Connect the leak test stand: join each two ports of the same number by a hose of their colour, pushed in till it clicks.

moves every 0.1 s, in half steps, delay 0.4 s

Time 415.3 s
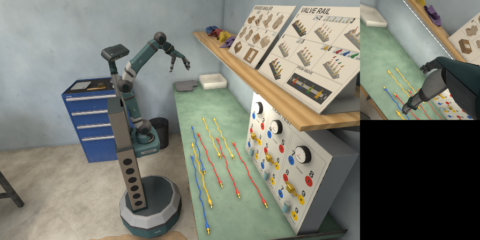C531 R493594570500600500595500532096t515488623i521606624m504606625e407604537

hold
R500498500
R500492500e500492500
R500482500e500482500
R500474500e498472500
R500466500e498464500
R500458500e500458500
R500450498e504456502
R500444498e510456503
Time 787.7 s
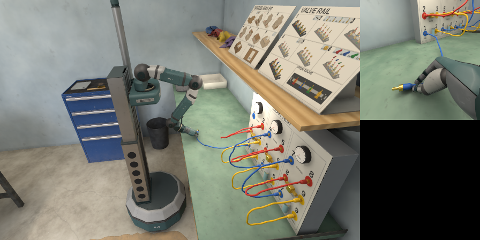C531 R520720558554566552568501427000t513533626i517551625m506544564e519610549

hold
hold
hold
R504492496t504528490i504479490m500500501
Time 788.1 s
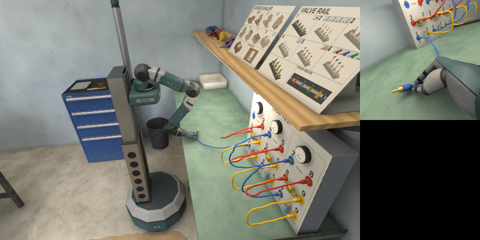C531 R520721558568549554562501421000t513533626i517550625m506545563e514623549

R506472494500502502500t506539482i507468481
R513440487502506504500t507542480i508466479
R519416479506510506500t506535486i506472485m500500499
R530406466511516507500t504527490i504479490m500501498
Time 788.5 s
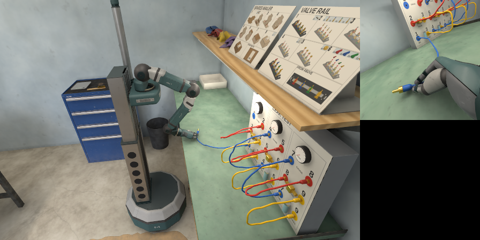C531 R520721558569548554561502421000t513533626i517550625m506545563e514624549

R541410453513520511500t505529489i505477489
R548416444515522511500t505532487i505473486
R552422440515522511500t506536484i506470483m500499501
R556426436515522511500t506539481i507466480
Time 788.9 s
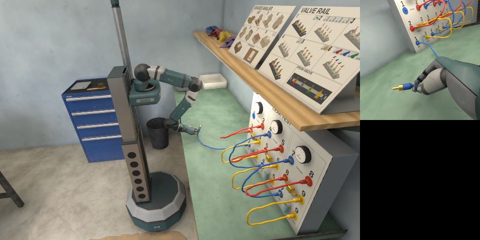C531 R523708554570549553557506418000t513534626i517551625m506545563e518612546

R557428434515522511500t506538482i506467481
R557428434515522511500t505531488i505474487m500501499
R557428434515522511500t504527490i504478490
R555428434515520511500t504525491i503480491
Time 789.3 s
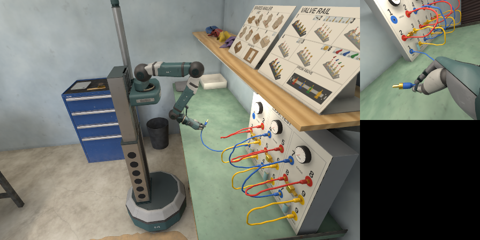C531 R534691543573550547543519412000t513534626i517551625m506545562e520586537

R555430432515520511500t504527490i504478490
R557430432515520511500t504525491i503480491m500499501
R559430432515520509500t504527490i503478490
R563434433515518509500t504531488i504475488
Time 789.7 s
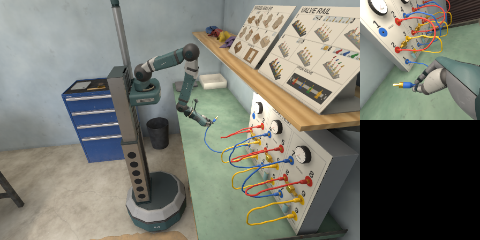C531 R546676529576551540527532409000t513534626i517551625m506546562e512559531

R568440435515516511500t505534485i505471484
R576448438513516509500t504532488i504474487
R578460442513514507500t505536485i505471484
R573474453508508505500t506539482i507468481
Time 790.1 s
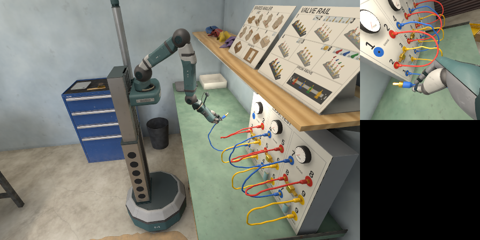C531 R558661516578552535512543410000t513534626i518550625m506545562e500539529

R562486464t507542480i508464478
R544494477t507545476i508461474
R527498486t507542480i508464478
R512500493t506536484i506470483m500500499
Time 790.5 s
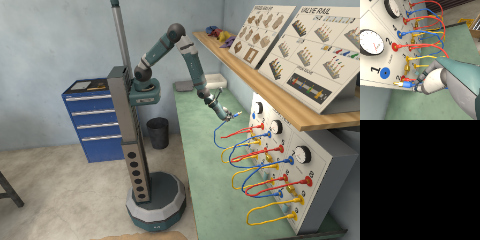C531 R572652505579553532501551414000t513534626i517550625m506545563e494532528

Rt505529490i505476489m500501499
Rt504526491i504479490
R498500500500500500500
Rm500500501
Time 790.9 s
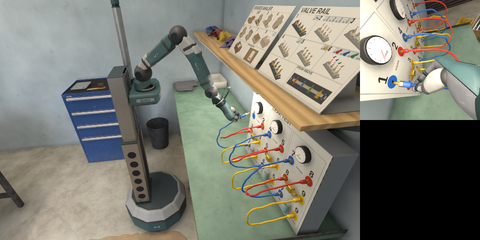C531 R582651500578554532499552415000t513534626i517551625m506545563e495535527

hold
hold
hold
R506506500503498508500
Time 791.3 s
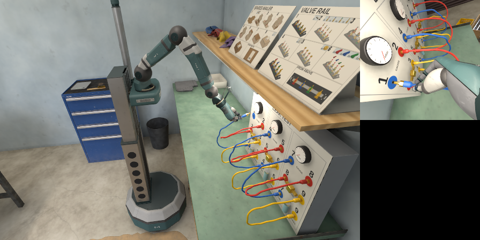C531 R582650499578554532499552414000t513535626i517552626m506546562e496535527

R512512497505498516500
R518514497508496526500
R520512497510496529500
R518506499508496522500t505527490i505476489
R514502499t504525491i504478490
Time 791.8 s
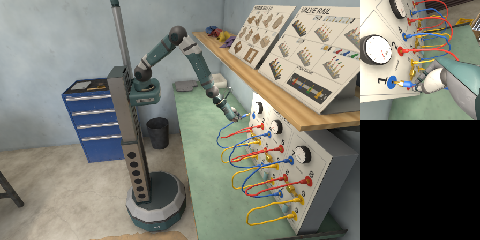C531 R582651499576556533498553415000t513535626i516552626m506546563e496535527

hold
hold
Rt504525491
hold
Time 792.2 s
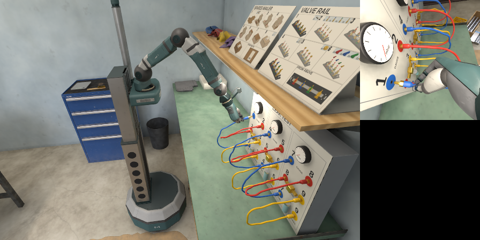C531 R586654499565566538491556418000t513535626i516552626m506546563e498538526

hold
R502502500
R506502500
R508502499
R508498499
R506496500
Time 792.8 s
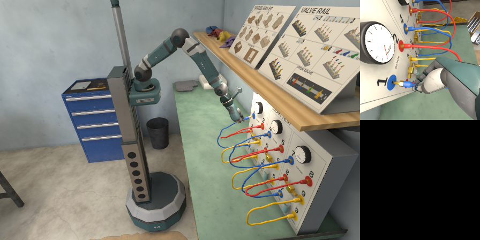C531 R586654499565566538491556418000t513535626i517552626m506546563e498538526

R502492500
R500490500
R500490500
R502488500
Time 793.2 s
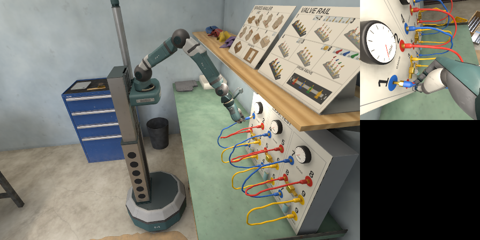C531 R588654499565566538491556418000t513535626i517552626m506546563e499539526

R502488500
R504484498t505529489i505474488
R506484498t505533486i505470485
R512486499t506536484i507467482
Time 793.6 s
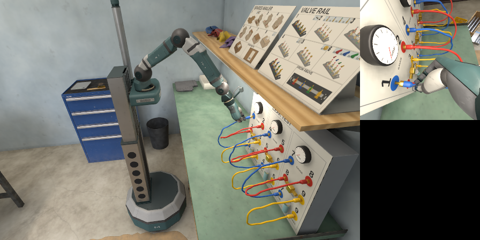C531 R588652499565565538491556418000t513535626i517552626m506546563e498538527

R516492501500498498500t507540481i508465479
R522496502t507543478i508462476
R524500502t508545476i509461474
R524498502500498498500
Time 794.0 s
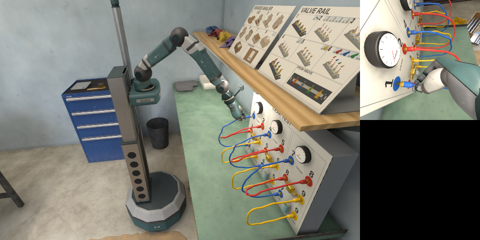C531 R588650499565566538491556418000t513535626i517551625m506546563e497537527

R528498502
R532498502
R532498502
R526498502
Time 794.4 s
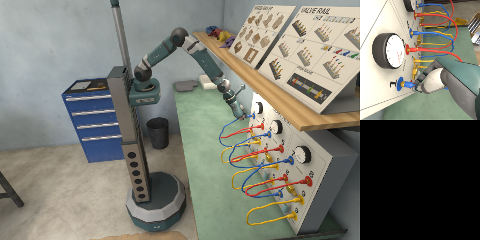C531 R590649499565566539492556418000t513535626i517551626m506546563e498538527

R522498500500500498500t510541478i509462475
Rt510540479i508463476
Rt510541478i509462475
Rt510538481i508465478
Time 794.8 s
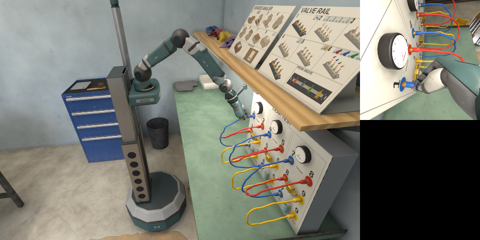C531 R592649499564566539492556418000t510538625i517550625m506546563e499539527

Rt509536483i507467481m500499501
Ri507466480
Rt508532486i506470484
R516500501t508528488i505475487m500500502
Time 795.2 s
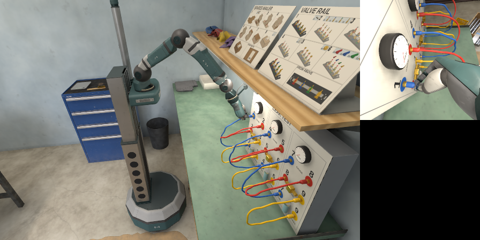C531 R593649499564566539492556418000t510538625i517550625m506546563e499539527

R510500501t506510495i501494496m500499505
R506500500t506488500i499517501m500499509
R504498500t505481499i498525500m500499508
R502498500t506479500i498527500m500500506
Rt501488500i499514500m500500502
R496498498t500496500i500504500m500500501
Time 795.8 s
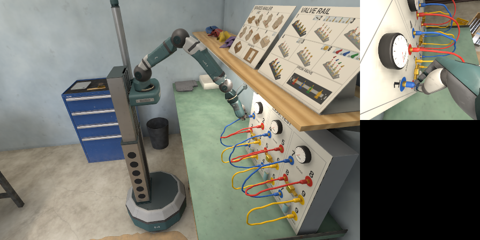C531 R592649499564566539492556418000t510537624i517551625m506544567e499539527

R494498496500502500500i500499500
R479494493500504500500t500501500
R455490487500506500500i500499500
R422484480500508500500
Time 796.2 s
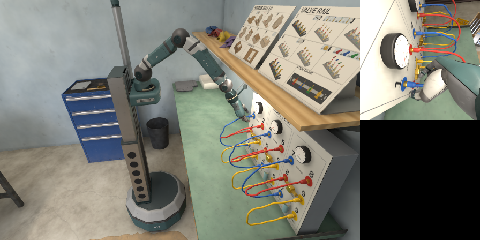C531 R593648499565566539493556417027t515518624i515577625m506543574e499539527

R392478474500512500500
R374474471500516500500
R368474471500516500500
R366476472500518502500
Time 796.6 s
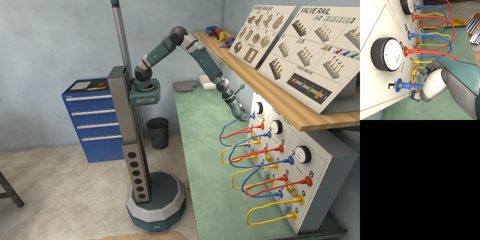C531 R587647497566565537491556418026t515518624i515575625m506543574e496536527

R364480474500520502500
R364482478500520500500
R366484484500520500500
R379486485500520502500
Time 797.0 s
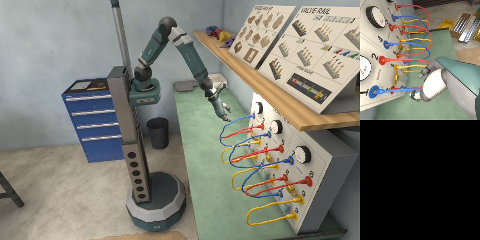C531 R561642491570565529482556419026t515518624i515575625m506543574e483524527

R397488483500518502500
R425490485500514502500
R451494487500510502500
R471496492500506502500
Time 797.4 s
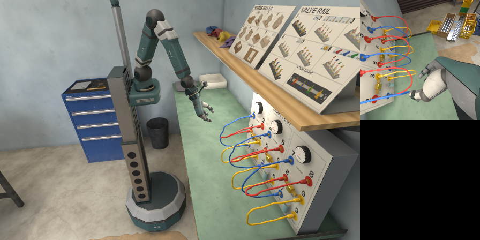C531 R537638488573565520472556422026t515518624i515575625m506543574e467515529

hold
hold
R500500498
hold
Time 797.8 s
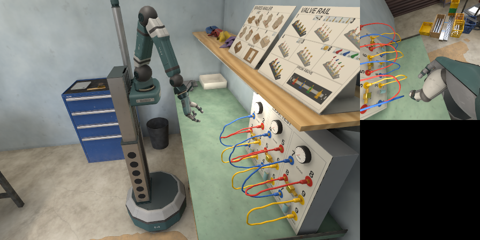C531 R520636485575565512463556426026t515518624i515575625m506543574e458511531

hold
hold
hold
hold
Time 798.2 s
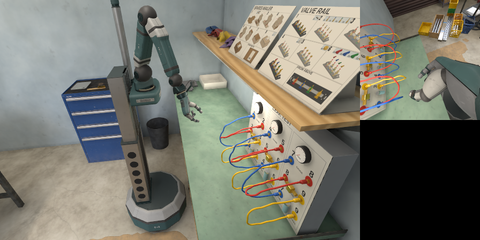C531 R519636484574566512463556426026t515518624i515575625m506543574e457510532

hold
hold
hold
hold
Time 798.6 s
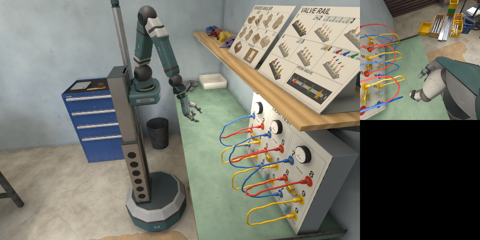C531 R519636484574566512463556426026t515518624i515575625m506543574e457510532

done
